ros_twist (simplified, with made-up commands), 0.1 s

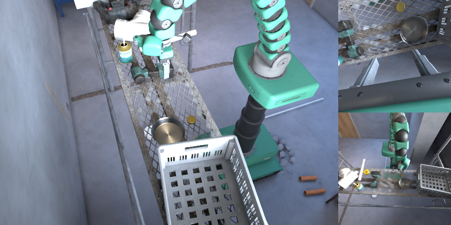R 585 73 324, 1 -1 -100, 2 100 -1, 75. Camera 786 790 1055, -17 -56 -81, -95 31 -2

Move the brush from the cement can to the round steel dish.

twist: {linear: {x: -0.002, y: -0.203, z: -0.056}, angular: {x: -0.10, y: -0.32, z: -0.32}}
gripper: {position: 0.035}
